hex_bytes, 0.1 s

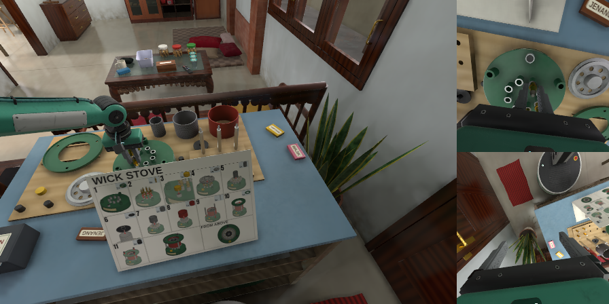R 426 132 255, 0 100 0, -100 0 0, 110. L -335 555 481, 0 100 1, -98 0 -19, 20. Base. Head 0 47. Camera 675, 0 73 68, 100 0 0

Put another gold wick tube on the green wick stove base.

8008008008008008000007FE8047FA800800800CC4800800800800800
